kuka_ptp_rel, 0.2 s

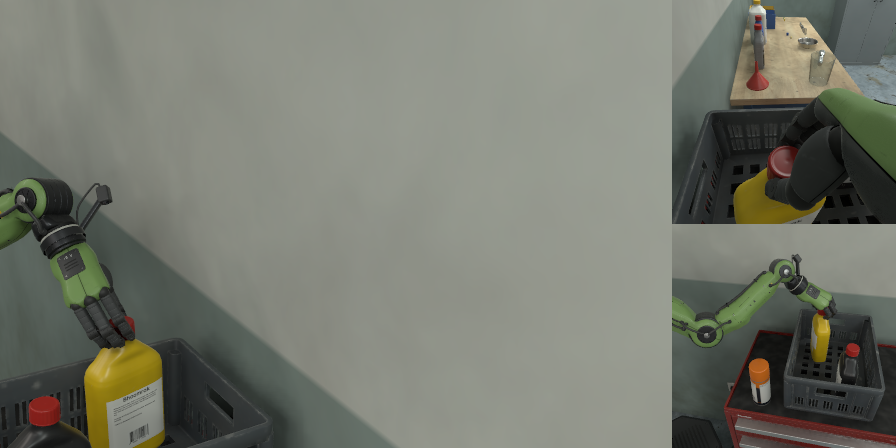R joints 41 23 81 -82 68, 692 -386 264, 46 20 -87, 40 -92 0, 30, tips 15 25 124, 21 67 126, 4 71 125, -12 64 122. Torso joints 924. Camera 1155 -1592 933, -12 93 -36, 98 16 7

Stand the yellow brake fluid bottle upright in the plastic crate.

PTP_REL {A1 -1.74, A2 -0.21, A3 -0.87, A4 2.49, A5 0.69}
GRIP(14.9)
